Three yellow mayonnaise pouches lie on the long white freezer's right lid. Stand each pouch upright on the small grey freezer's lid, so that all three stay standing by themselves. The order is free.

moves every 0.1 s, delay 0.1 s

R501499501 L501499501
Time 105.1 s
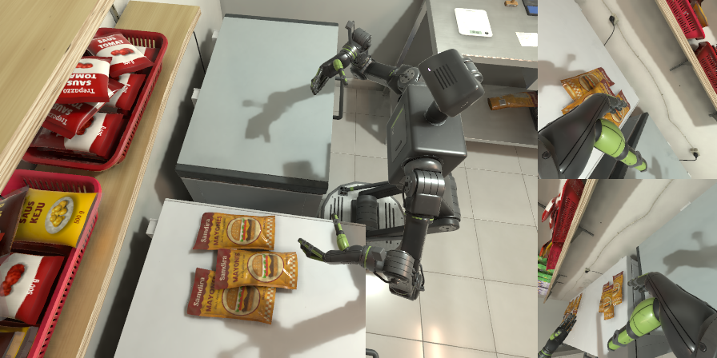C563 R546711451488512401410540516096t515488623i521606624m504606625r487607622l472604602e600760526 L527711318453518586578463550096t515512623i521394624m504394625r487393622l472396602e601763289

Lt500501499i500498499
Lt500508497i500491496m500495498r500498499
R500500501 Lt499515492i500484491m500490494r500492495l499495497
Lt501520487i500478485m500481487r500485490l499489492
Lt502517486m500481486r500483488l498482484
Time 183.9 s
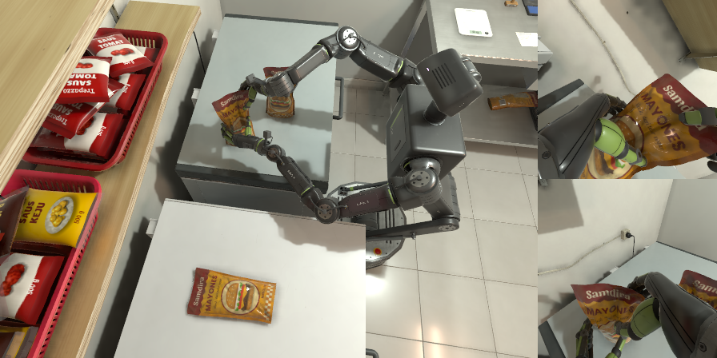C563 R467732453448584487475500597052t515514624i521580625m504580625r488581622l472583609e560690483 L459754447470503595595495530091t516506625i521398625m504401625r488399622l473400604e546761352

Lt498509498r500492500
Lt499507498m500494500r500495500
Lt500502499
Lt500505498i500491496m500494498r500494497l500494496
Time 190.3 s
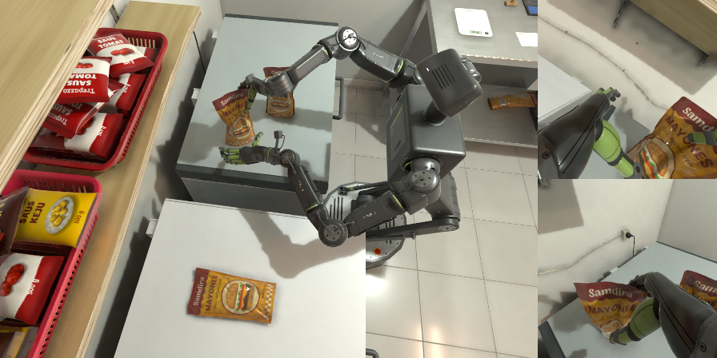C563 R467731454448584487475500597087t515496625i521598625m504597625r488599622l472598606e560690482 L465747419454534582588505547096t515536606i522370607m504370608r487369604l469376584e546749326

R506476501m500501500 L500495456494491495500e507486476
R506472502 L499495452493490495500e508486476
R506469502 L498496452493490495500e509487478
R506467502 L498498453493491495500e510488479
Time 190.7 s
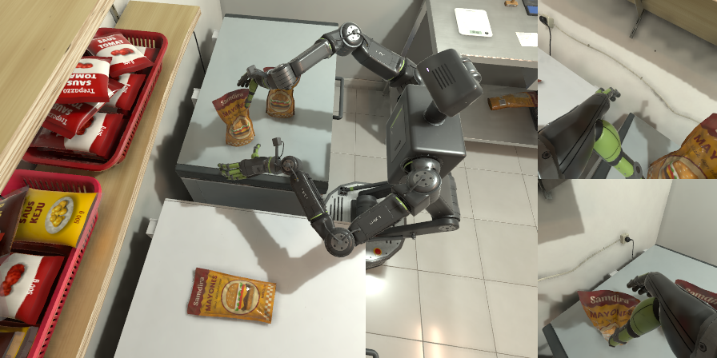C563 R469721454447584487476500597094t515492624i521601625m504601625r487602622l473598606e562686482 L464746400447543573582504558096t515536606i521370607m504370608r487369604l469376584e548743316

R506465503500499501500t500502500i500498500r500498499l499501499 L499499453493490496500e510489481
R507469503499498504500t500505501i500497501m500498500 L499500453493490496500e510491483
R507473505498497508500t500502500i500498500m500497500 L498500453493490495500e510491484
R509477509497496509500t500506501i500497500 L499501454493490495500e510490485
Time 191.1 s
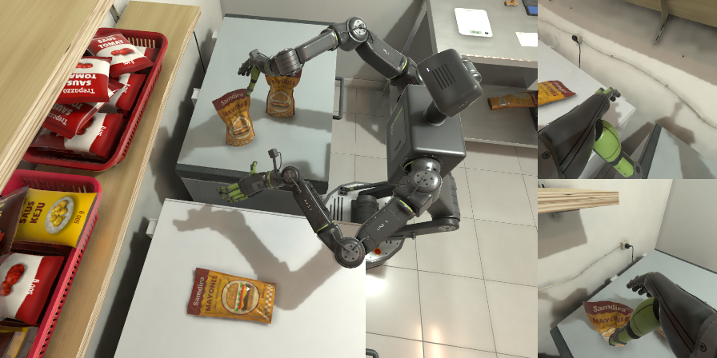C563 R471707454446583486474500597090t515495625i521599626m504601625r488600621l473596606e565680483 L462746378440554559572505569096t515536606i522370607m504370608r487369604l469376584e553738307

R512479512497495509500t500498499i500501499m500499500 L499502454493490495500
R512483512497496508500t500499499i500501499 L498503453493490495500
R511489509498497506500t500497499i500501500 L498505453493490495500
R506495505 L498506453493490495500
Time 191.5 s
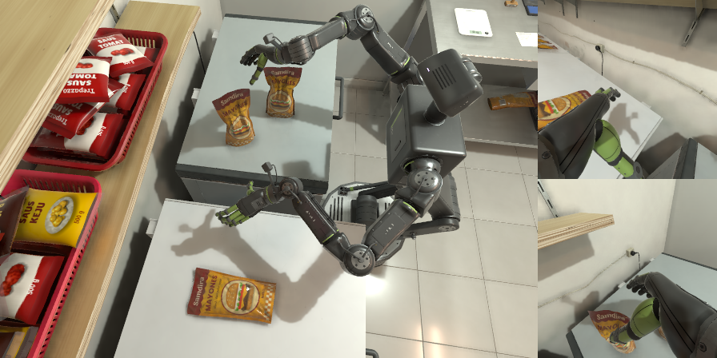C563 R475698458436574479468500595087t515496625i521598625m504599625r488599621l473595607e571677493 L461748357437564544562508578096t515536606i522370607m504370608r487369604l469376584e558734301

L498507454493490495500
L498508454493490495500e507496493
L498509455493490495500e506496494
R502499501 L498509455493490496500e505496495
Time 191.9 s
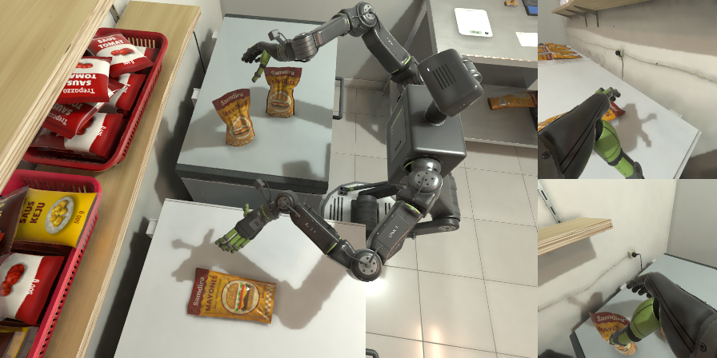C563 R476697459435573478467499594088t515495624i521598626m504599625r488599621l473595607e573677496 L459753335437573527550512586096t515536606i522370607m504370608r487369604l469376584e562733297

L499510456493490496500
L499511456493490495500
L498513456493490495500
L497514457493490495500
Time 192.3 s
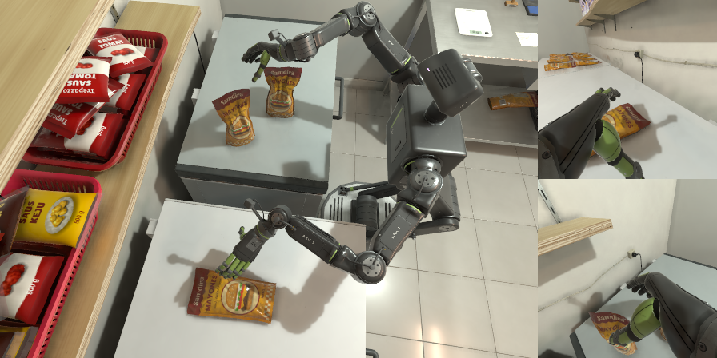C563 R476697459435573478467499594088t515495624i521598626m504599625r488599621l473595607e573677496 L458758314440579510538518591096t515536606i522370607m504370608r487369604l469376584e564732295

L498516458493490495500
L499516462493491496500
L499516468494492497500e493501506
L499516476495493498500e493502507
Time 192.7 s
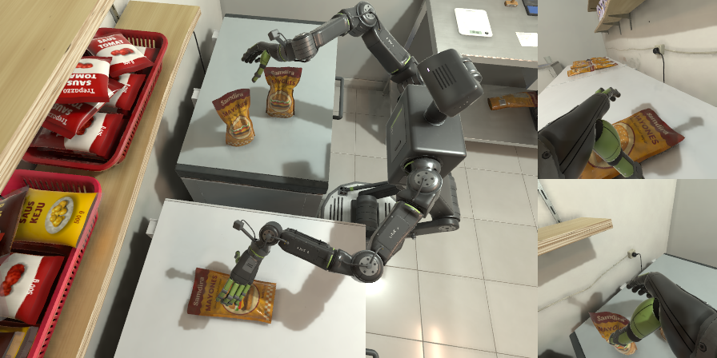C563 R476697459435573478467499594088t515495624i521598626m504599625r488599621l473595607e573677496 L456766295445584493526525593096t515536606i522370607m504370608r487369604l469376584e562734296

L500513485496495498500
L501507493
hold
L502498501
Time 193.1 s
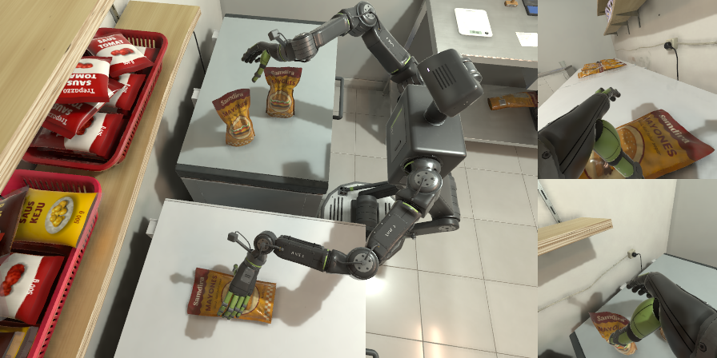C563 R476697459435573478467499594088t515495624i521598626m504599625r488599621l473595607e573677496 L456772287449585485520529594096t515536606i522370607m504370608r487369604l469376584e560735298

hold
hold
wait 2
R502499502 L501498502
hold
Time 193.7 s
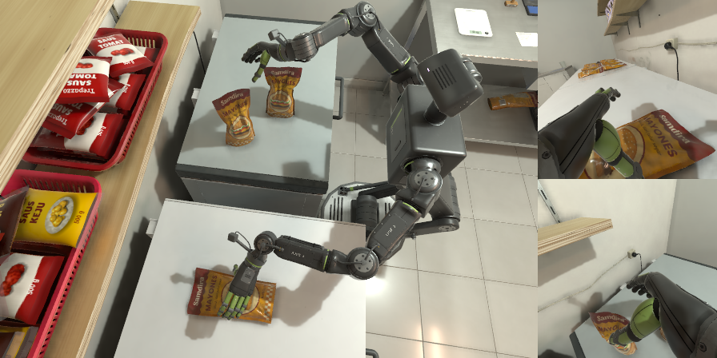C563 R476697459435573478467499594088t515495624i521598626m504599625r488599621l473595607e573677496 L456772287449585485520529593096t515536606i522370607m504370608r487369604l469376584e560735298

hold
R501499501 L501498501
hold
L501509501
L501527501
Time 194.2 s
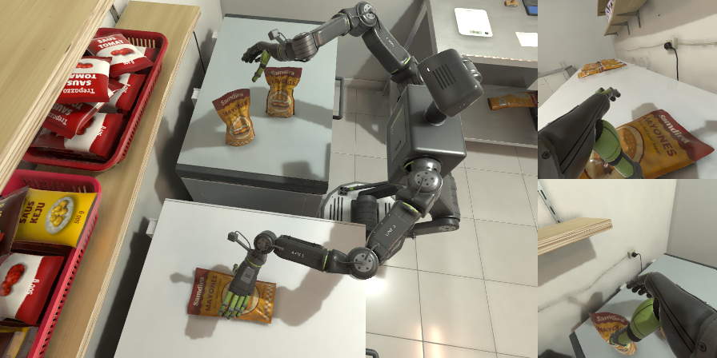C563 R476697459435573478467499594088t515495624i521598626m504599625r488599621l473595607e573677496 L456773287449585485520529593096t515536606i522370607m504370608r487369604l469376584e560735299

L501534500
L501526498
L501516496501500500500
L500509493503500500500
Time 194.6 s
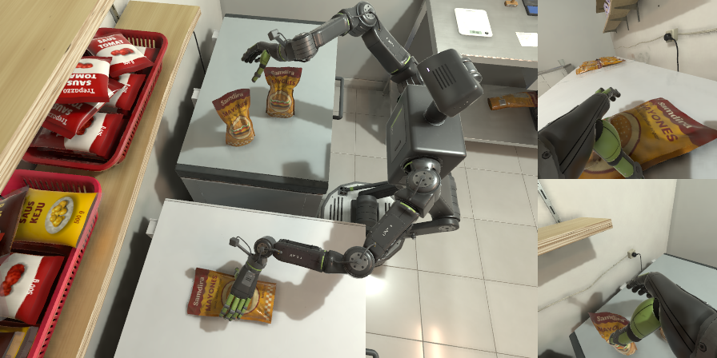C563 R476697459435573478467499594088t515495624i521598626m504599625r488599621l473595607e573677496 L455786286449585485520529594096t515536606i522370607m504370608r487369604l469376584e560740300

L500506492505499499500
L500505492507499498500
L500505493509500498500
L500506495510500498500
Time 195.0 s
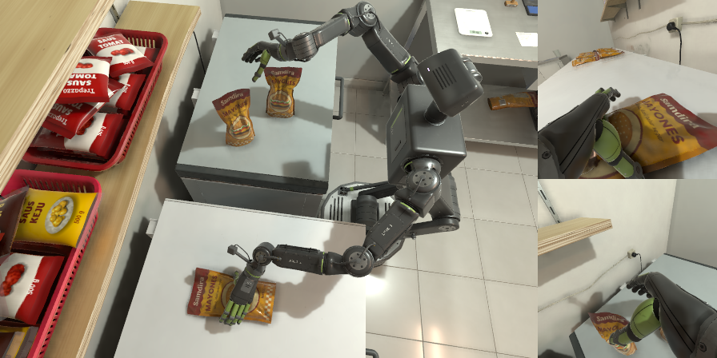C563 R476697460435573478467500594088t515495624i521598626m504599625r488599621l473595607e573677496 L455789283451587493520519596096t515537606i522370607m504370608r487369604l469376584e559741301

L501506496509500498500
L501505498508500499500
Li500512510m500512510r500512510l503509510
hold
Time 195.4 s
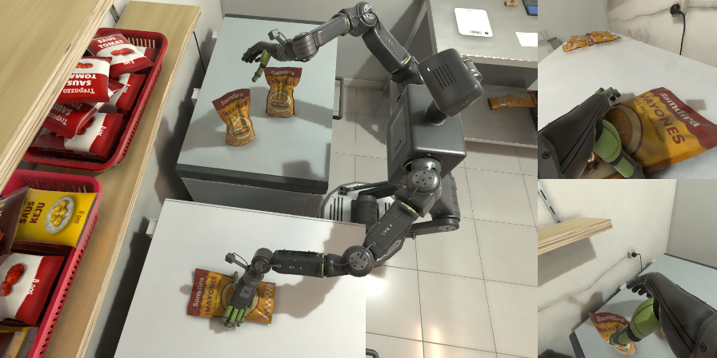C563 R476697459435573478467499594088t515495624i521598626m504599625r488599621l473595607e573677496 L454792283453588505521506598096t516537606i521370607m504370608r487369605l469376584e559741301

L502499498498500500500i500513510m500512510r500512510
L501498498497500500500i500514509m500512508r500513508l501510508
L501498499497500500500i500513508m500512508r500513508l500510508
L501498500497500501500i500514507m500513506r500514506l500511508
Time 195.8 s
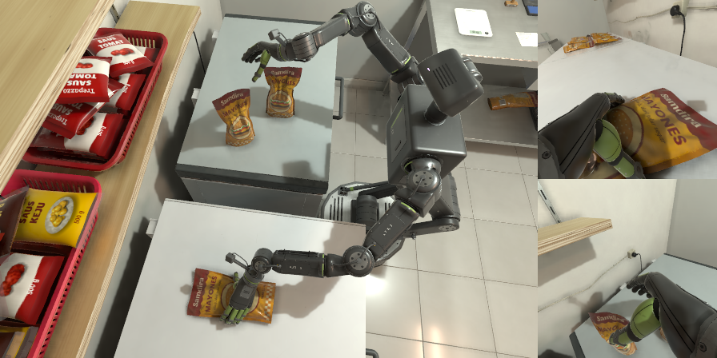C563 R476697459435573478467499594088t515495624i521598626m504599625r488599621l473595607e573677496 L455791282453588502521509597096t516537606i521386620m504386621r488384617l472387596e559741301

L501498501i500515504m500513503r500514504l500510507
L501498502499500500500i500514503m500514501r499514502l500503502
L501497502i500506501m500512500r499510501l500498499
L501497503i500495499m500512500r499513501
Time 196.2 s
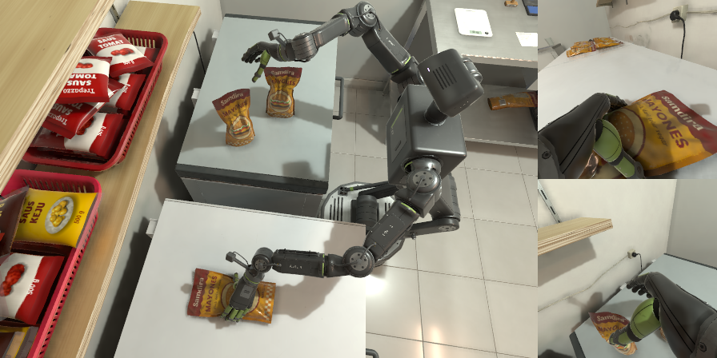C563 R476697459435573478467499594088t515495624i521598626m504599625r488599621l473595607e573677496 L455790281452588499521512597096t516537605i522398625m504400625r488397621l471395602e559741301

L501497503m500512500r499513500
L501497502502500500500t499498502i500505502m500499500r500507501l500503502
Lt499491507i499515503m500501500r500503501
L501498502502500500500t500482512i499522504m501505500r500505501
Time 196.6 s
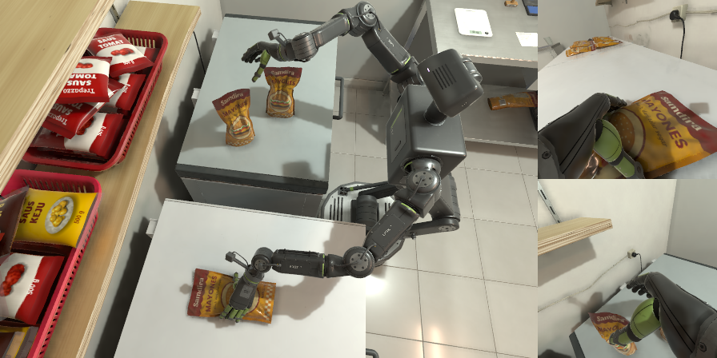C563 R476697459435573478467499594088t515495624i521598626m504599625r488599621l473595607e573677496 L455789282452588501521511597096t515537605i521395625m503403626r488404621l471393601e560740301

L501498502503500500500t500475514i499523502m501511499l501503502
L501498502503500500500t501473512i499520501m500511499r500505501
L501498502502500499500t501471509i500522499m500513499r500505501
L501498502502499499500t501473507i500520498m500513499
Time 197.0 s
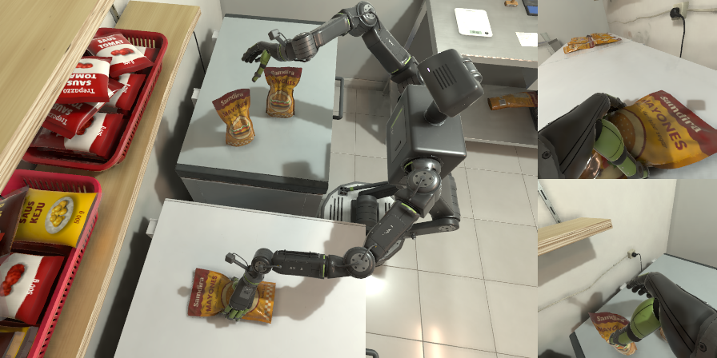C563 R476697459435573478467499594088t515495624i521598626m504599625r488599621l473595607e573677496 L455789282453588504521508597094t516518619i521410627m504409625r488403621l472396602e560740301

L501498502502499500500t500472505i500520497m500514498
Lt500470504i499520497m500514498
Lt500470503i499520497m500515498
Lt500466503i499526495m500521497r499504500
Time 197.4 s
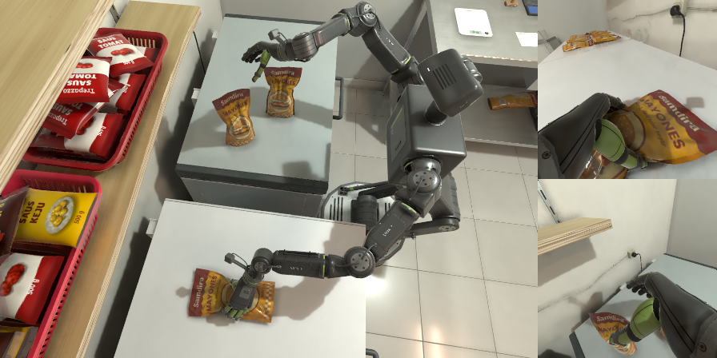C563 R476697460435573478467499594088t515495624i521598626m504599625r488599621l473595607e573677496 L455789282453588505521506598075t516508623i521418625m504416625r488406622l472396602e560740301

L501499500t500464503i500526495
Lt500463503i500524495m500518497r499503500
Li500521495m500515497r500504500
Lr500504500
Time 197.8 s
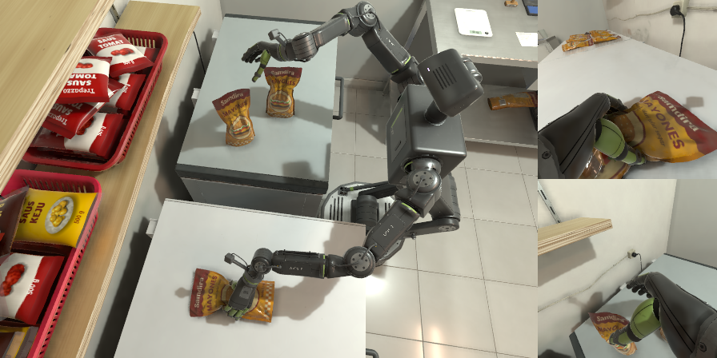C563 R476697459435573478467499594088t515495624i521598626m504599625r488599621l473595607e573677496 L455788282453588505521505598062t515503625i521427625m504426625r488409622l473396602e560740301

Lt501466501r500504500
Lr500504500
Lr500504500
Lr500504500
Lr500504500
L501500500r500504499
L500497500m500511497r500504499
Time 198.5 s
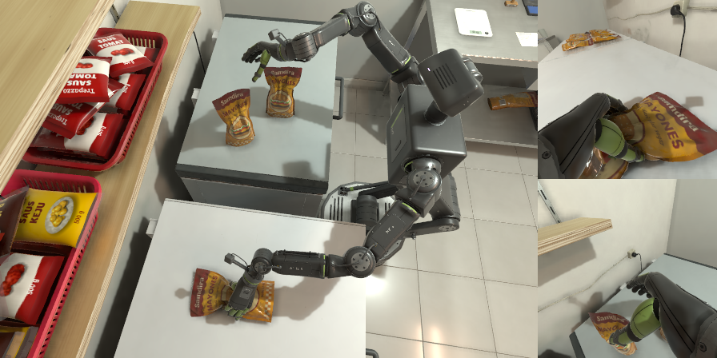C563 R476697459435573478467499594088t515495624i521598626m504599625r488599621l473595607e573677496 L455788282453588506521505598057t515500626i521429625m504428625r488415622l473396602e560739301

L500494500i499518495r500505500e499494500
L501490501r500505500l499502501e498494499
L501485500t502469500
L501481500m501510497r500505500l499500500
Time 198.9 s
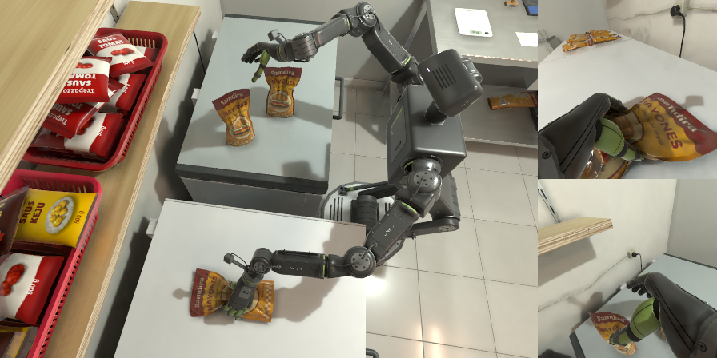C563 R475697459435573478467499594088t515495624i521598626m504599625r488599621l473595607e573677496 L455787282454589506521505598054t514499626i520430625m503429625r488418622l472397603e559738300

L502477501500500502500l500498499
L504475501501502504500t503471500m501511497
L507473500502503506500i500517496r500505499
L512474498503504508500t503471499l500501500
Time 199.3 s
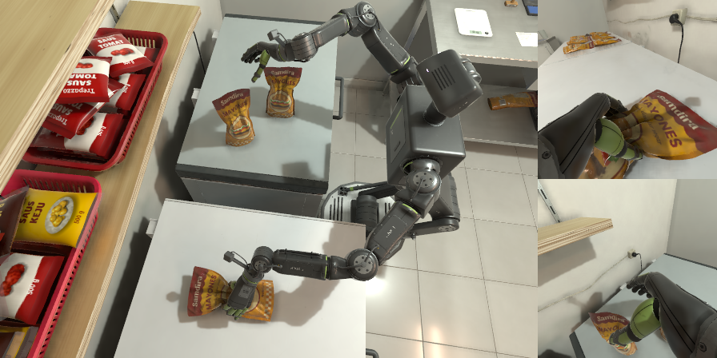C563 R475697459435573478467500594088t515495624i521598626m504599625r488599621l473595607e573677496 L455780282451587506522505597051t513497626i520431624m504430625r488420622l472396602e562736298

L515477497504505510500r500505499l500501501
L516480497504505509500r500505499
L514484499503504506500t502472498i501516495m500511497l500498499
L509490500501503503500l500499499
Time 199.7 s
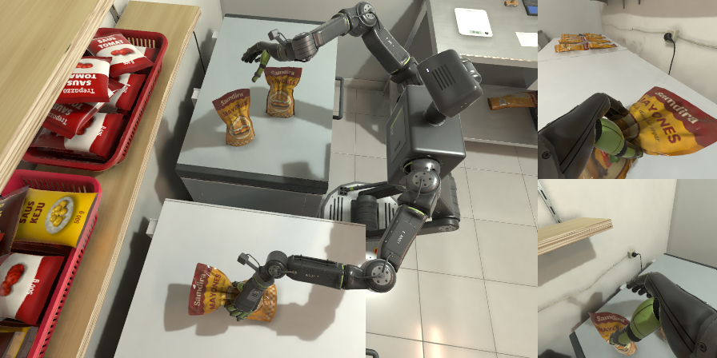C563 R476697459435573478467499594088t515495624i521598626m504599625r488599621l473595607e573677496 L459771281441579514528504596047t515494627i520433625m504431625r487422622l472397603e572733289

L504494501500501501500i500516495
L502496501i500516495r500504499
Lm501511496l500498499
hold
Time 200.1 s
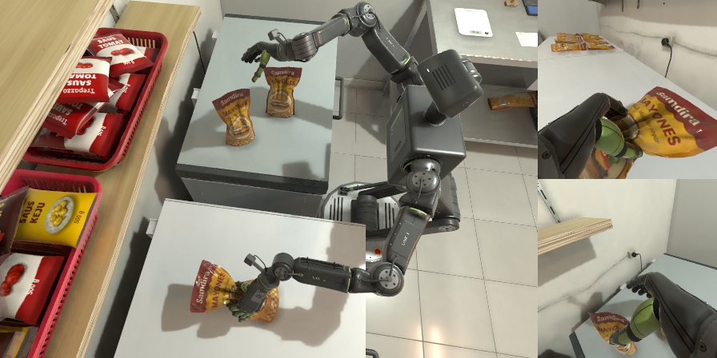C563 R475697459435573478467500594088t515495624i521598626m504599625r488599621l473595607e573677496 L461770281438577516530504595046t514493626i520434625m504432626r487423621l472396602e575732287

hold
L503495500r500504500l500501500
L504495500l500501501
Lt502472497
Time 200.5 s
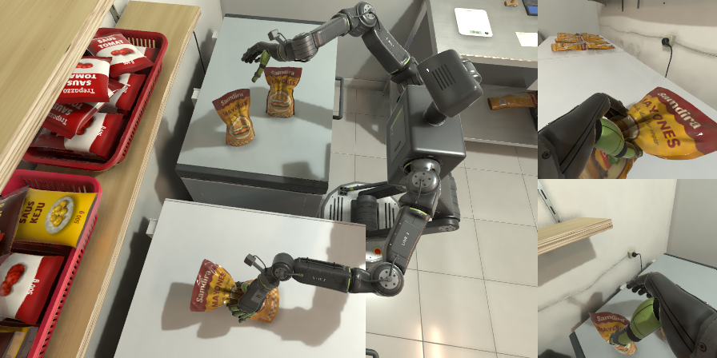C563 R476697459435573478467499594088t515495624i521598626m504599625r488599621l473595607e573677496 L461770281438577516530504595045t514493627i521434625m504432626r487423621l472394601e575732287

Lr500505499
L502496501i499515495l500502501
Li499516495m500511496
R502498502 L502494501r500505499
R502492501e499493498 L502489501l500499499e499491500
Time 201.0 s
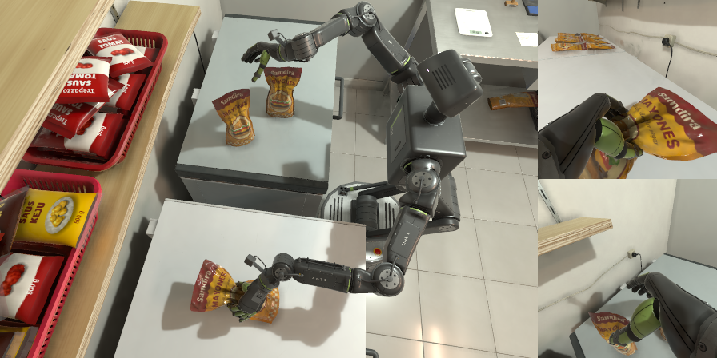C563 R476697459435573478467499594088t515495624i521598626m504599625r488599621l473595607e573677496 L461770281438577516530504595044t515492626i520435625m504433625r487424622l472396603e575732287

R502484501e499484498 L503481501t502472497l500498499e499483500
R503477501e499478498 L503473501e499478500
R503473502e499477497 L502469501m500510496e499477501
R502472502e499478496 L502468501i500515495l501501501e498477501
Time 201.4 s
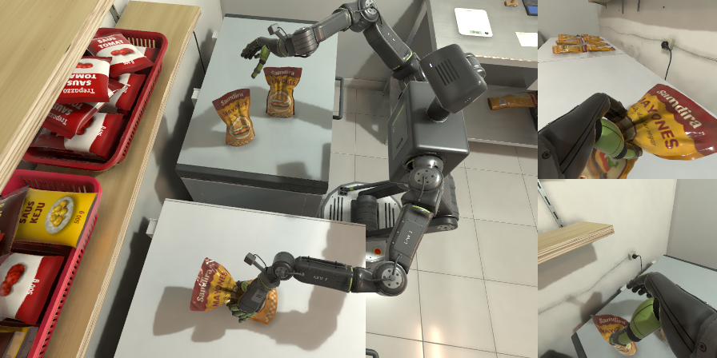C563 R476691459435573478467499594088t515495624i521598626m504599625r488599621l473595607e573671496 L462764281438577516530504595043t514492626i520436624m504433625r487425622l471394601e576726287

R502476502e498479497 L502471501r500505499e498478501
R502478502e498480498 L503474501l500502501e498479501
R502479502e498480498 L503475502l500502501e498479501
R503484502e498482499 L503480501501500498500m501510496l500502501e498480501
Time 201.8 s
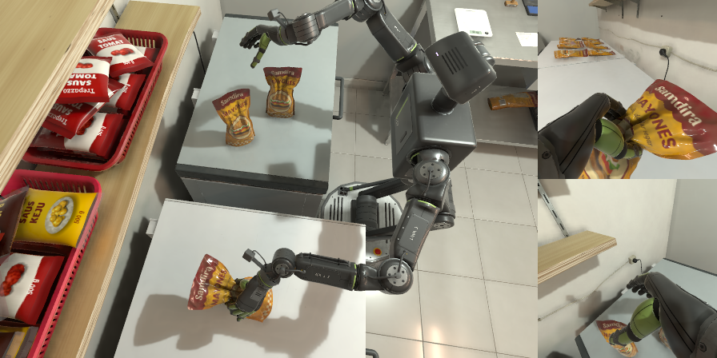C563 R475680459435573478467499594088t515495624i521598626m504599625r488599621l473595607e574661496 L461753281438577516530504595042t514492626i519437624m504434625r487425622l472397603e576716287

R503492501e498489499 L503488501l500503502e497489502
L503493501500500499500l500503501e496498502
R502499501 Ll500502501e498500501
L502494501l500499500
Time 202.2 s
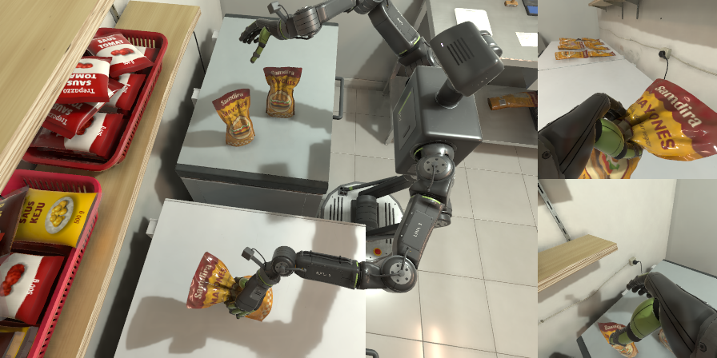C563 R475677459435573478467499594088t515495624i521598626m504599625r488599621l473595607e573655497 L461749281439577517530503595041t514492626i519437624m505435625r487426622l472402606e576711287

Lr500505499l500493497
Li501515495m500510497l500501500
L503495503l500502501
R505500501 L505494509501501500500t502472496
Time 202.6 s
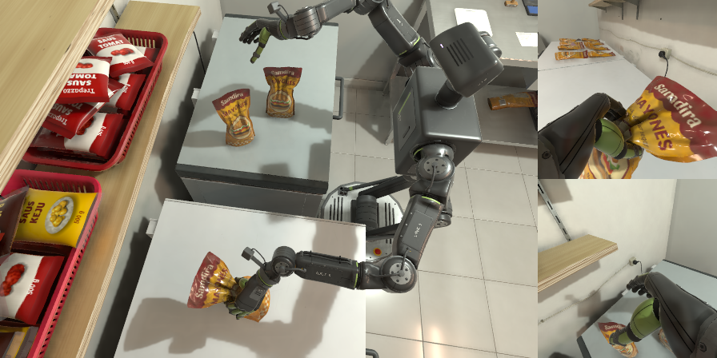C563 R476676459435573478467499594088t515495624i521598626m504599625r488599621l473595607e574655496 L461749281439577517530503595041t514492626i519438624m505435625r487425622l472400605e575711287

R508501500 L508493517502503501500l500503501
R511502499 L511491525503504502500l500502501
R514504498 L513490533504505503500t503471496i500515495m499511496l500502501
R515505497 L515490541505507504500l500503501
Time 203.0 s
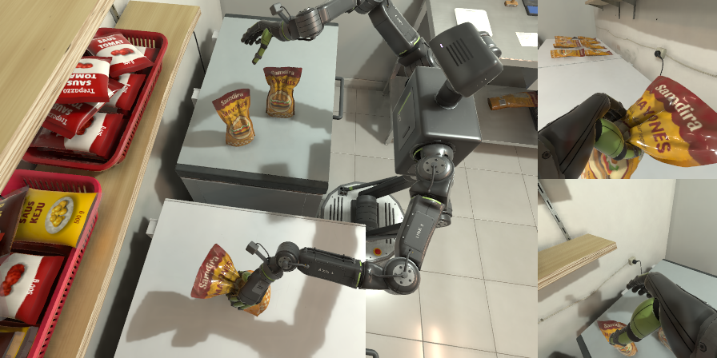C563 R478677458435573478467499594088t515495624i521598626m504599625r488599621l473595607e574655498 L464748287438575521533502594039t513491626i520439624m505435625r487426622l473407608e578710285

R515505497 L516490546505508504500t504471495i500515495m500512496l500502501
R514504497 L516491548505508504500i500515495
R514504497 L516491548506508504500t505470495i501516495m500513496l500503501
R514505496 L516492548506508504500t505468493i500520494m500517495l500502501
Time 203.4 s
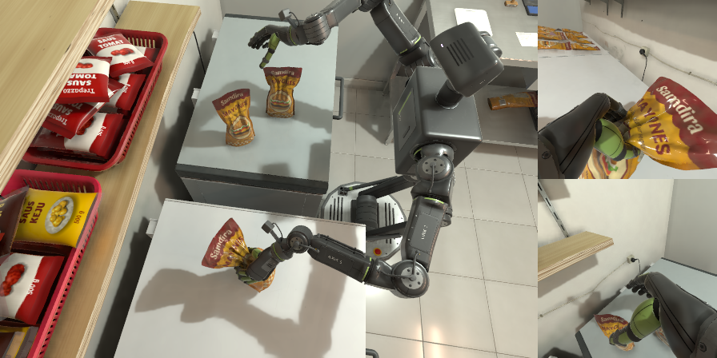C563 R483680456435572478467499594088t515495624i521598626m504599625r488599621l473595607e576655500 L470745307435569533543498590036t512490625i519440624m505437625r487426622l473409609e582710283

R515505496 L516492548506508505500t505472495i500518495m500516496e500498500
R515504497 L516492548505509505500t505476496i500516496r500504499
R515504497 L516492548505509505500t505481498i502513497m500512497l500499500
R514505496 L516494549506508504500t505485499i501511497m500511497r500503499
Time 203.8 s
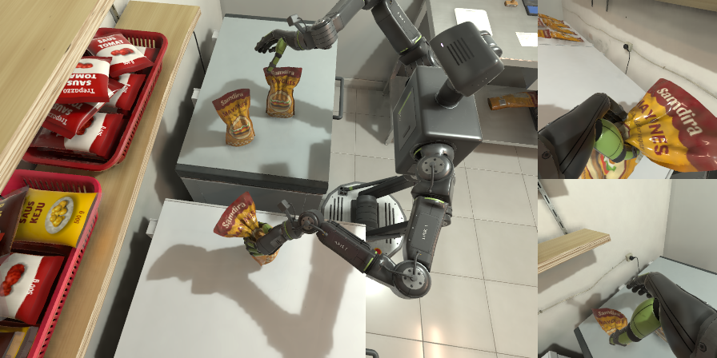C563 R489682454435572478467499594088t515495624i521598626m504599625r488599621l473595607e577654501 L476743328435560546554495584033t510490624i519443626m504442627r487426622l473412609e583710283

R514505496 L516494549506508504500t505487499i500510497m500510497r500502499
R514505497499500501500 L515494549506508504500t506487500i500508498
R515505497 L515495548505508505500i501509497r500501500
R515505497500500500500 L515495549505508505500t506483500e486513510
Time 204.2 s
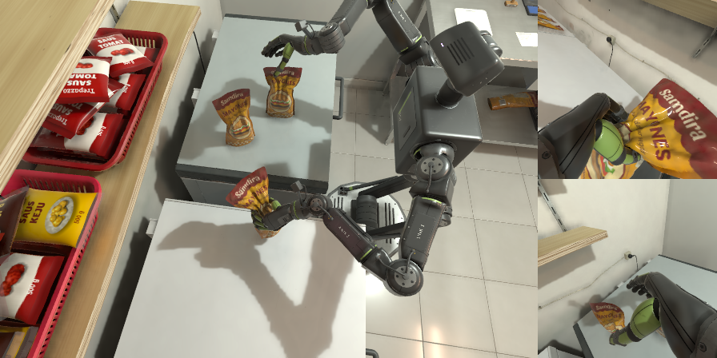C563 R494685452434572477467500594088t515495624i521598626m504599625r488599621l473595607e578654502 L482742350437551559565492576041t509498624i520442627m504442628r487426622l472410609e580714285

R514505496 L515496549506508504500t506478500i500512496m501511495e484514513
R514505496 L515496549506509505500t506474499i499514496m501512495r500503499e484516515
R514504496 L515497549505509505500t506473498i499514495e483518518
R515504497 L514497550506508504500t506473499r500503499e482520520
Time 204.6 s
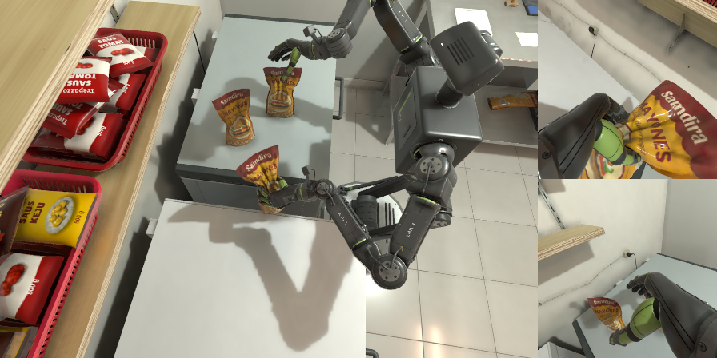C563 R500688450434572477467500594088t515495624i521598626m504599625r488599621l473595607e579654503 L488741372441541570574492567042t509499624i521443627m504441628r488426622l472410609e574721290

R515505497 L514497549506508504500t507476499i500512495e483521522
R514505496 L514497550505508505500t507480500i500510497m500510496r500502500e486529526
R514504496 L514498550505508505500t507482500i500509497e490536530
R514504496 L513498549506508504500t507484500i501509497m500509496e493536532
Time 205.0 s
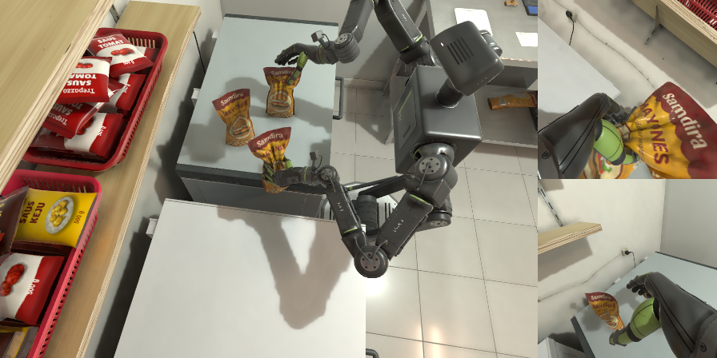C563 R506690448434572477467500594088t515495624i521598626m504599625r488599621l473595607e580653503 L494741394448531580582493557039t508497624i520444626m504442628r488427622l472410609e567732300

R515505496 L512498549506508504500t507484500i501509497e495534535
R515505496 L512499550506508505500e497533537
R514505496 L512500550505508505500e496527537
R514505496 L510500545505507504500t507483500r500502499e495519533
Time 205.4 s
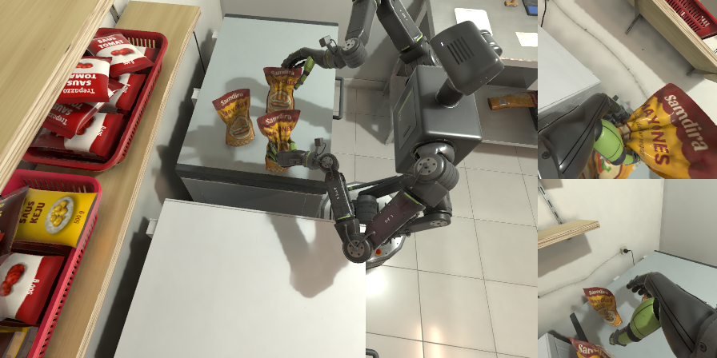C563 R511693446434572477467500594088t515495624i521598626m504599625r488599621l473595607e580653503 L499741416456520588589495546041t509498624i521443627m504441629r488427622l472410609e565748316

R514504496 L508499540505507504500t507482500i499510497e499517531
R514505495 L505501532504506503500t506480500i499511496m500511495e504518528
R514505495 L503501524503504502500t506479500e503513522
R512504496 L502499516502502501500r500502500e500506515
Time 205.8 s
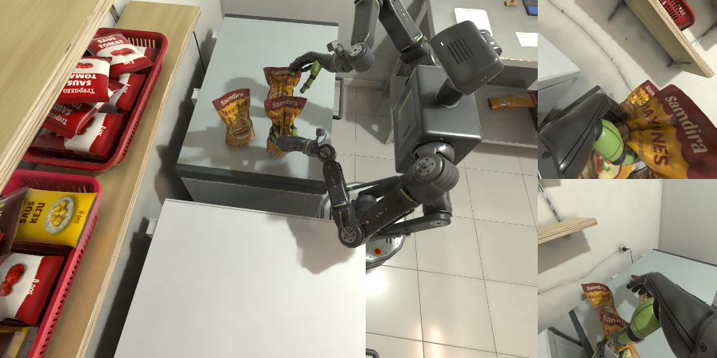C563 R517695444434572477467500594088t515495624i521598626m504599625r488599621l473595607e580652502 L502742434464511593593499536041t509498624i521442627m504441629r488427622l472410609e565757330

R509502496 L501499511501502501500t506478499i500511496e498502510
L501498506t507477499i500511496m500511495e498500505
Lt507476499e498499501
R502499499 Lt507478499r500502499
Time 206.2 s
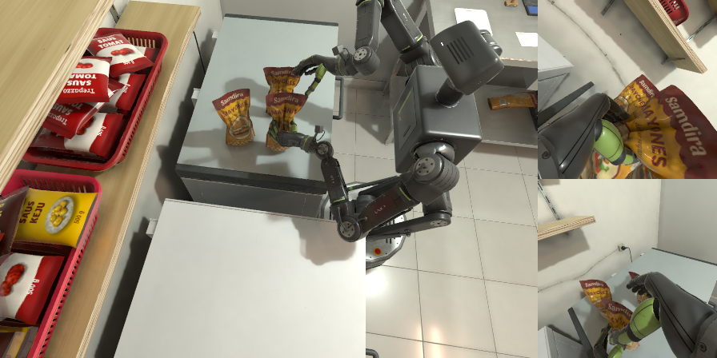C563 R520697443434572477467500594088t515495624i521598626m504599625r488599621l473595607e580651501 L502743440467509594594500534040t509498624i521444626m504442628r488427622l472410609e565759334

Lt507479500i500510497
Lt506481500m501510496
Li500509497
Lt506482500
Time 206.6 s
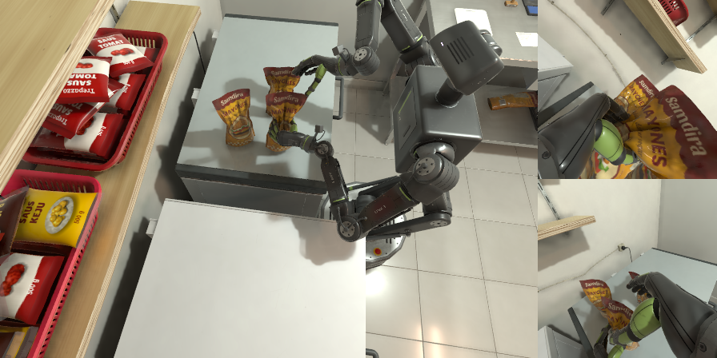C563 R520697443434572477467500594088t515495624i521598626m504599625r488599621l473595607e580651501 L502742440467509594594500534040t509498624i521444627m504442628r488428621l472410609e565759334

Lr500501500
L501497499t507481500r500501500
R502498498 L500498499r500501500
Lt507479500i499511497
